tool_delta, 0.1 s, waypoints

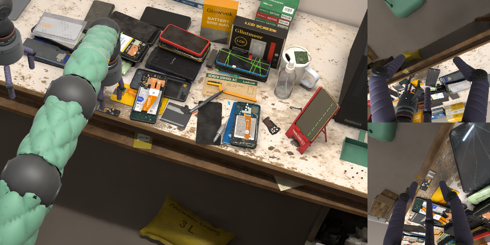R -121 1310 1061, 0 100 -1, -66 0 76, 52. L -341 1153 979, 0 100 0, -95 0 31, 102. Camera 2125, 5 80 60, 100 -7 0

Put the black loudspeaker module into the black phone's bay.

R498503523499499500500 L500500500
